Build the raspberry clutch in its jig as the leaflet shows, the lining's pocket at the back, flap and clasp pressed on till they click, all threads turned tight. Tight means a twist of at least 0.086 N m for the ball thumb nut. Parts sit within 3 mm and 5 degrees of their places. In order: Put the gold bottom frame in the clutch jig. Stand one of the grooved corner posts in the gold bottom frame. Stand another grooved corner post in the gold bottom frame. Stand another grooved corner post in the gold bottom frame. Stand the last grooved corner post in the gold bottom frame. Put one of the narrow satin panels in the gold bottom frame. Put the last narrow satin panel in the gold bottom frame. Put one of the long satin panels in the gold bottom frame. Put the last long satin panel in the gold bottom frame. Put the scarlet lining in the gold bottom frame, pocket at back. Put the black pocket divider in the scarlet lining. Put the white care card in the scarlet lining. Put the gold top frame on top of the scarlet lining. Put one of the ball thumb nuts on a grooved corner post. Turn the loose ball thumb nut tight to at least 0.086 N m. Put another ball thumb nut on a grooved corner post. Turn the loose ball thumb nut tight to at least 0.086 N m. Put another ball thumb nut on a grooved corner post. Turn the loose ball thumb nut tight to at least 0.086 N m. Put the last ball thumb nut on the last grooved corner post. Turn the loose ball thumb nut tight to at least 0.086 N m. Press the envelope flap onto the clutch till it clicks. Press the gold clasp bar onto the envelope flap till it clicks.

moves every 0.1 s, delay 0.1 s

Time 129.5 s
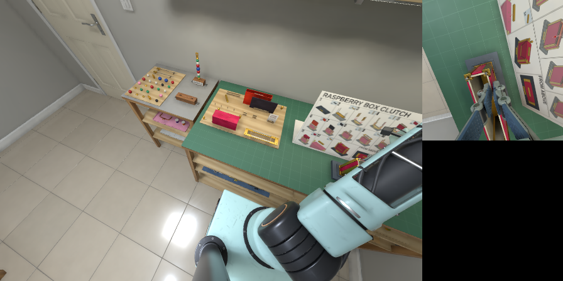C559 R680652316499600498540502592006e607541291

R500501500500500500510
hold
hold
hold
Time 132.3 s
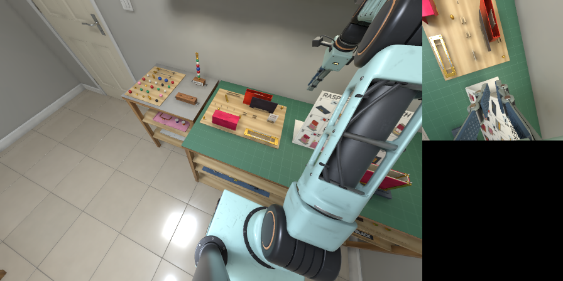C559 R615608395510597521539477589016e566523305

R460499551513500496500
R460500551514500497500
R460501550514500498500
R461501549514500498500
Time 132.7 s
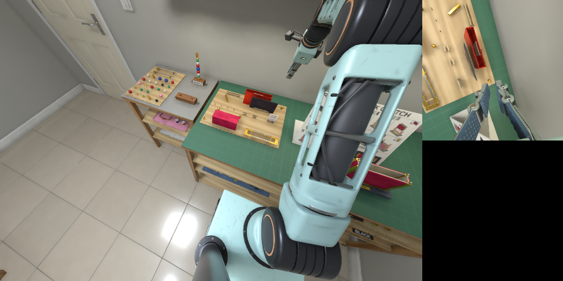C559 R597608417515591539538458583016e556524309

R463509547510500499500
R466525542
R478533529498500501500
R490531514492499502500
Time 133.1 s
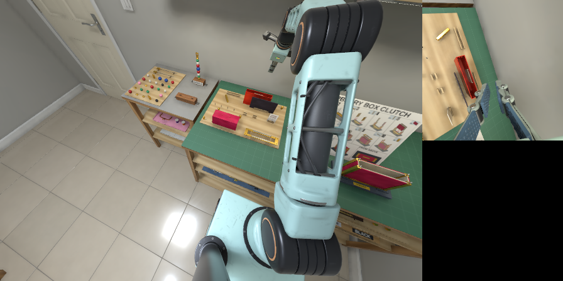C559 R581617437516587547538451578016e549535320

R498526503488499503500
R501525500487500503500
R500525501487500503500
R499530500489500502500
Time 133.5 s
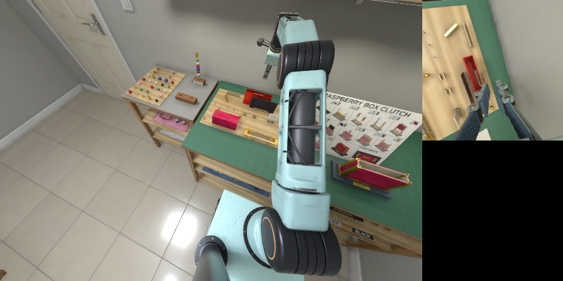C559 R580626438512594532539466586016e551548329

R500543500494500501500
R500548500
R501538500500500500500
R500523500
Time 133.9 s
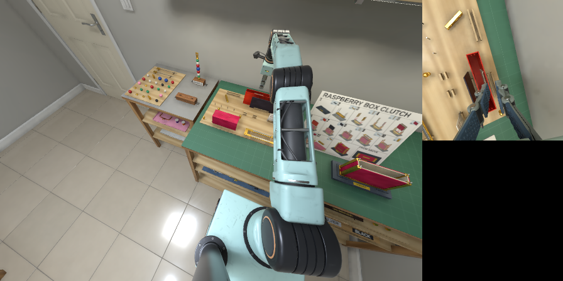C559 R580644438511597524539474588016e555565335

R500510501
hold
hold
hold
hold
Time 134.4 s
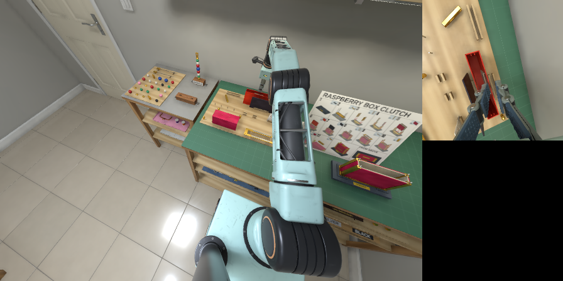C559 R580648438511596524539474588016e554568336

R500506499500499501500
R499512498500498501500
R500515499
R499512500
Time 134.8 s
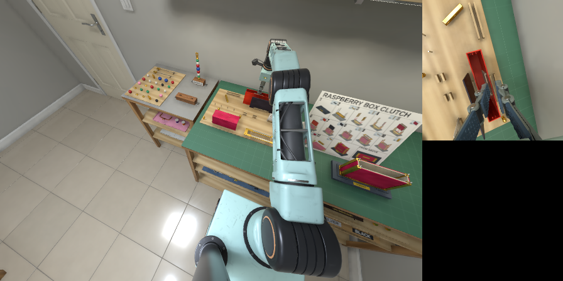C559 R580652437510597524538474589016e555568336

R498506495498500500500
R496501491497500501500
R495497489497500501500
R495497490497500501500
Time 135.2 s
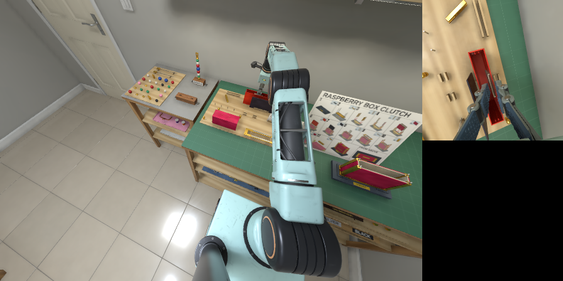C559 R579654435509597522538477589016e554568336

R497498494
hold
hold
R500500500500500500484
hold
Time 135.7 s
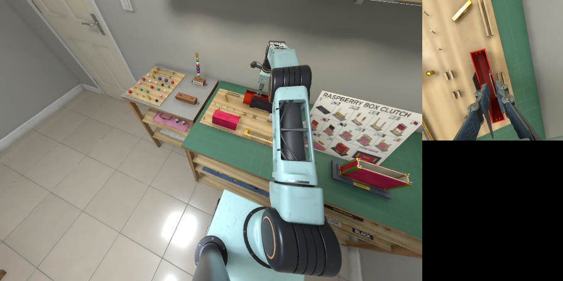C559 R578653433508598520538479590016e554565335

hold
hold
hold
hold
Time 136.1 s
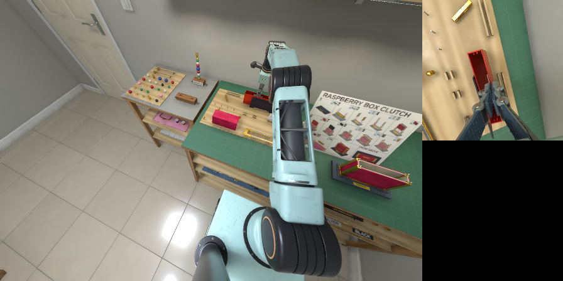C559 R578653433508598520538479590002e554565335

hold
hold
R500489499
R500475499
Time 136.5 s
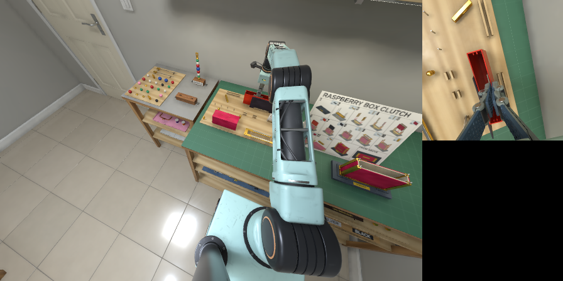C559 R578653433508598519538479590001e554565335

R500457500
R500448500500500500500
R500449501506500499500
R500461500513500498500
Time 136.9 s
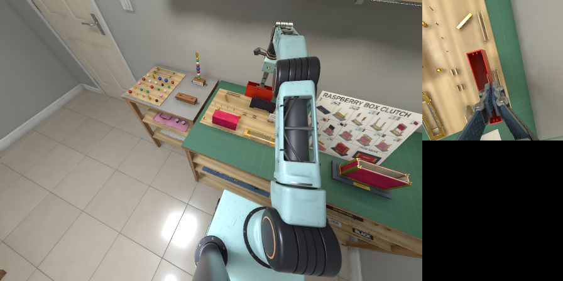C559 R578634433509597521538477590001e554559333

R500464500517500497500
R500460499516500497500
R500449500515500497500
R501439499512500498500
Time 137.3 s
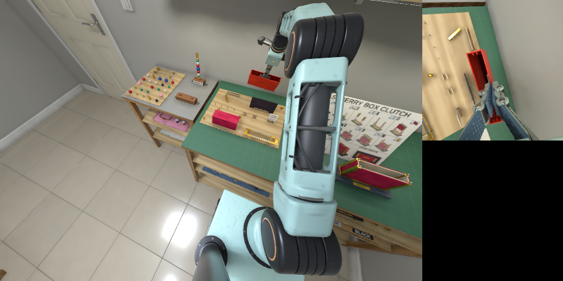C559 R578617433512589544537455581001e549536321

R505435495
R511442488498500500500
R524458475493500500500
R536472461490500500500
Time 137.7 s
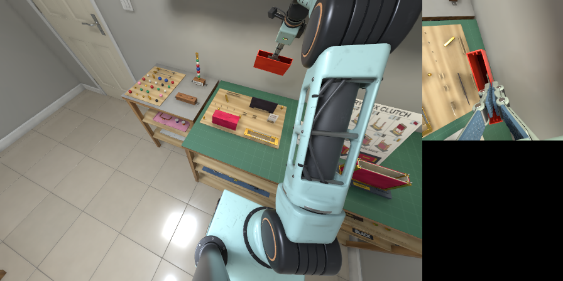C559 R581591429514586548536450579001e549525311

R543486454488501501500
R545495451486501502500
R544499451487500503500
R545499450487500503500
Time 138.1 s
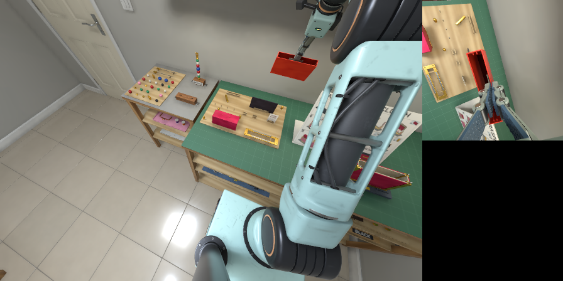C559 R600585410512594533537465586001e556521306

R545498450488500503500
R545498450488500504500
R546498450489500504500
R546498450491500504500
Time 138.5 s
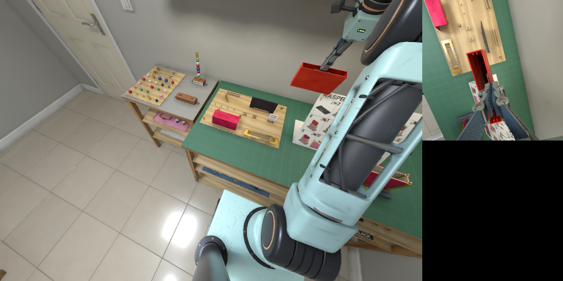C559 R619584388507598517539482590001e565520302

R545499450494500502500
R545498451496501501500
R544497452497500501500
R544497453497500501500
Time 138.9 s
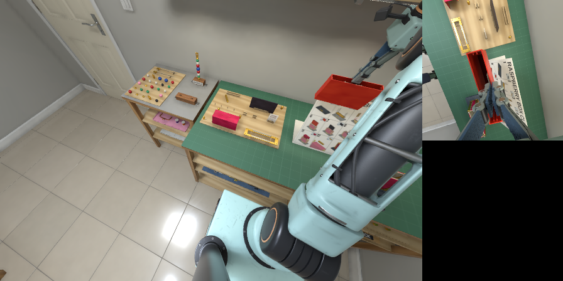C559 R641583364503600509539491592001e577520296

R544497452
R544497452498500500500
R544497452497500500500
R544498453497500501500
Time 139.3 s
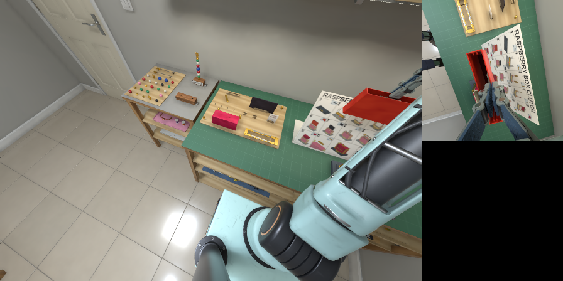C559 R659581346503600506539493592001e584521292

R544498453497500501500
R545497452
R545499452498501500500
R542506455497501501500
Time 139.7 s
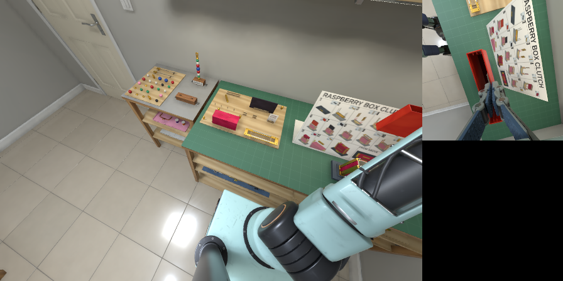C559 R678580325501600503540497592001e597527287

R536524461
R527543471498500500500
R514556486
R505562497
